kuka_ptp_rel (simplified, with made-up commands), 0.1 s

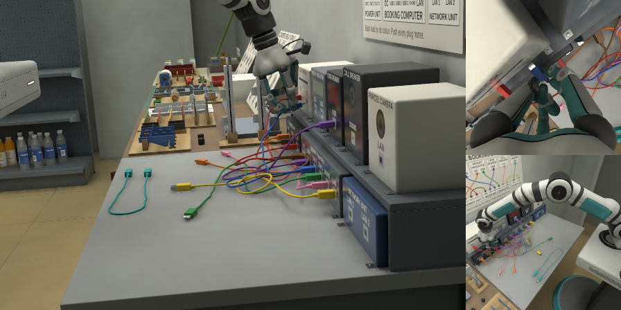R joints -32 57 65 -15 44 -135, 714 362 133, 31 -1 -95, -95 5 -31, 30, tips 0 28 100, 15 -5 149, 12 17 147, -12 17 147, -14 -4 149. Torso joints 710. Base. Camera 515 -1166 379, 3 97 -23, 100 -5 -7

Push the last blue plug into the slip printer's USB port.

PTP_REL {A1 0.07, A2 0.59, A3 -1.11, A4 0.15, A5 0.49, A6 -0.27}
GRIP(29.8)
